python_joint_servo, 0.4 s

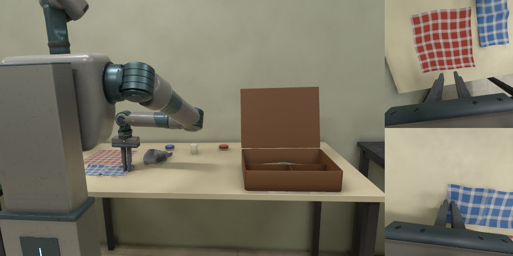R joints 61 20 -86 108 -117 90 87, 486 -12 14, 0 4 -100, 1 100 4, 11. L joints 91 38 -106 77 -85 75 -53, 708 293 123, 0 -2 -100, -100 2 0, 32. Torso joints 757. Base. Camera -842 -544 535, 96 14 -23, 13 -99 -4
right.servo_j([1.073, 0.356, -1.505, 1.893, -2.049, 1.569, 1.525])
right.gripper.move(0.011)
left.servo_j([1.585, 0.656, -1.845, 1.343, -1.486, 1.304, -0.921])
left.gripper.move(0.032)
torso.move(0.757)
base.move(0.000, 0.000, 0.000)

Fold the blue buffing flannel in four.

right.servo_j([1.070, 0.345, -1.507, 1.885, -2.052, 1.569, 1.528])
right.gripper.move(0.004)
left.servo_j([1.585, 0.655, -1.845, 1.342, -1.485, 1.305, -0.923])
